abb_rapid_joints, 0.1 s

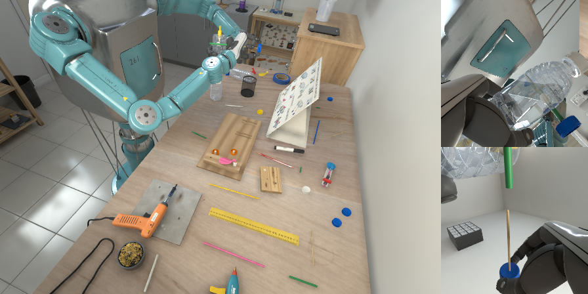R joints 58 7 -64 91 -37 -7 59, 528 188 1140, 67 68 -29, -13 49 86, 14, tips 16 27 124, 15 68 125, 7 45 65. L joints 66 71 -79 105 -5 70 -20, 388 163 1087, 39 -92 8, 92 40 0, 21, tips 20 -29 123, 21 -66 125, 4 -63 124. Torso joints 326. Base. Camera 666 -668 1471, -19 67 -72, 94 34 7
T_ROB_R: MoveAbsJ [58.0,6.6,-63.6,91.3,-37.2,-7.4,59.4], vmax, fine, tool0;
T_ROB_R: g_MoveTo 14.1;
T_ROB_R: Set_thumb [16.2,27.3,124.4];
T_ROB_R: Set_index [14.9,68.3,125.1];
T_ROB_R: Set_middle [6.7,44.6,64.8];
T_ROB_L: MoveAbsJ [65.9,70.6,-79.3,104.9,-5.0,70.3,-20.2], vmax, fine, tool0;
T_ROB_L: g_MoveTo 21.3;
T_ROB_L: Set_thumb [20.4,-28.5,122.9];
T_ROB_L: Set_index [20.6,-66.5,124.6];
T_ROB_L: Set_middle [4.4,-63.2,123.8];
Set_torso [325.5];
Set_base [0.0,0.0,0.0];

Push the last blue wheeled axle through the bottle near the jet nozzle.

T_ROB_R: MoveAbsJ [58.0,6.6,-63.6,91.2,-37.2,-7.3,59.4], vmax, fine, tool0;
T_ROB_R: g_MoveTo 0.6;
T_ROB_R: Set_thumb [16.3,32.6,123.3];
T_ROB_R: Set_index [15.7,62.5,124.0];
T_ROB_R: Set_middle [6.7,44.6,66.1];
T_ROB_L: g_MoveTo 6.6;
T_ROB_L: Set_thumb [21.7,-37.6,120.9];
T_ROB_L: Set_index [20.0,-57.8,122.6];
T_ROB_L: Set_middle [4.4,-63.2,123.7];
